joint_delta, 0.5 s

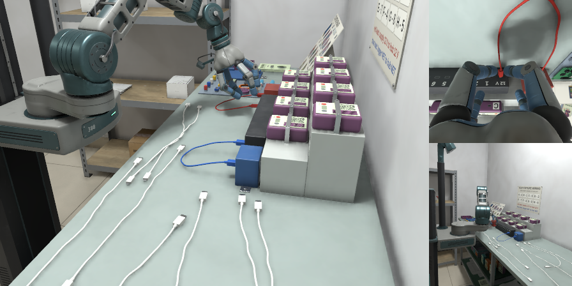R joints 19 -93 46 77 33 43 1, 493 382 886, 42 2 -91, 62 73 30, 66, tips 0 -22 158, 22 0 158, 0 63 158, -67 0 158. Torso joints 576. Base. Camera 743 -795 1276, -26 86 -44, 96 28 -1

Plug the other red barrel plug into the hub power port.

R495500497508504496504478t500500500i499500500m500477500r522500500 B500500500
